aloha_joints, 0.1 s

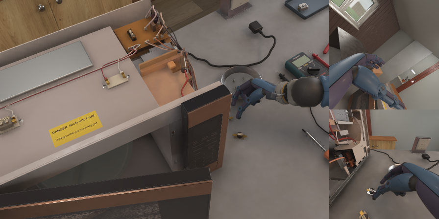R joints 58 92 -72 107 48 -32 104, 669 -662 50, 49 42 -76, 65 -76 0, 18, tips 16 17 144, 15 65 142, 6 35 78, -9 31 71. L joints 73 18 -26 125 17 -93 129, 655 46 638, 65 -75 9, -76 -65 5, 116, tips 15 27 139, 23 -111 142, 6 -111 142, -11 -111 137. Torso joints 432. Camera 519 33 1037, 30 -50 -82, -90 -44 -6
[1.276, 0.308, -0.449, 2.186, 0.292, -1.629, 2.246, 1.00, 0.015, 0.027, 0.139, 0.023, -0.111, 0.142, 0.006, -0.111, 0.142, -0.011, -0.111, 0.137, 1.018, 1.609, -1.255, 1.872, 0.843, -0.561, 1.814, 0.16, 0.016, 0.017, 0.144, 0.015, 0.065, 0.142, 0.006, 0.035, 0.078, -0.009, 0.031, 0.071, 0.432]

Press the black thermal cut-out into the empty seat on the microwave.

[1.276, 0.308, -0.449, 2.185, 0.292, -1.629, 2.246, 1.00, 0.015, 0.027, 0.139, 0.023, -0.111, 0.142, 0.006, -0.111, 0.142, -0.011, -0.111, 0.137, 1.008, 1.576, -1.260, 1.864, 0.786, -0.588, 1.873, 0.15, 0.015, 0.018, 0.144, 0.015, 0.065, 0.142, 0.006, 0.034, 0.081, -0.009, 0.031, 0.071, 0.432]
